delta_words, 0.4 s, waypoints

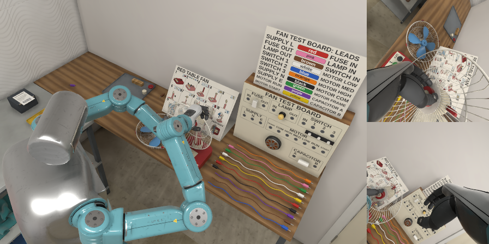R 86 811 800, 43 85 30, 38 -47 79, 34, tips 15 23 125, 21 71 125, 4 71 126. L 48 1010 1003, 62 -2 79, 35 -89 -30, 26, tips 17 -26 123, 20 -64 124, 5 -70 125. Base. Camera 1281, 2 71 70, 100 -2 0

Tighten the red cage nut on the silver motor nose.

R right 1 open 1t500500500 L right 3 down 4 near 3 cw 1 open 4t500503500i500497500m500497500 B500500500
